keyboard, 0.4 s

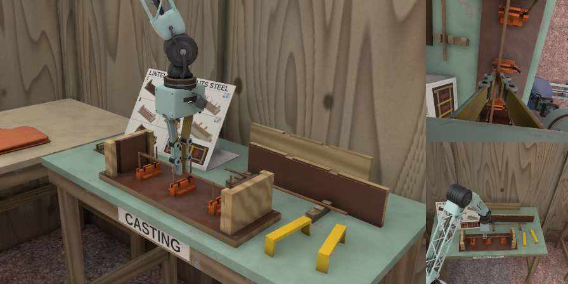R -86 527 1220, -1 100 0, -67 0 -74, 9. Base. Camera 1462, 1 35 94, 100 -2 0

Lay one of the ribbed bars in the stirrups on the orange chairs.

> f5 x9
